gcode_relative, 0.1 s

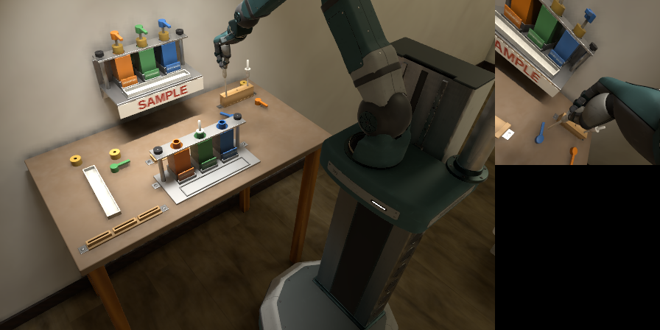R 55 -641 1080, -1 -1 -100, -2 -100 1, 0, tips 15 41 123, 21 55 125, 4 52 124. Base. Camera 738 371 1720, -46 -58 -67, -79 61 2

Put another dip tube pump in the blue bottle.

G91 G1 X16.0 Y17.0 Z6.0 A-0.4 B-0.1 C2.0 S0.0
